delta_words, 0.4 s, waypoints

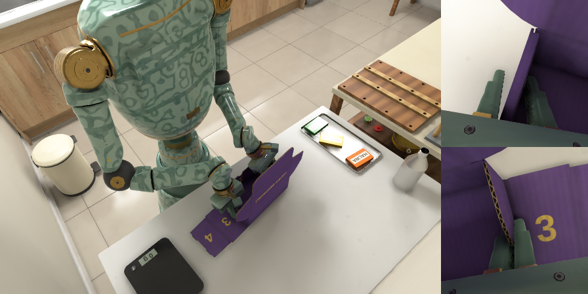R -22 981 505, 21 95 -21, -71 0 -71, 3. L 143 966 648, 59 77 -26, -59 18 -79, 26. Base. Camera 1001, -6 77 63, 100 7 0

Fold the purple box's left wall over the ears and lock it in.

R left 4 down 9 near 1 ccw 1 close 3 L right 4 down 15 away 2 tipaway 1 ccw 1 open 12 B500500500
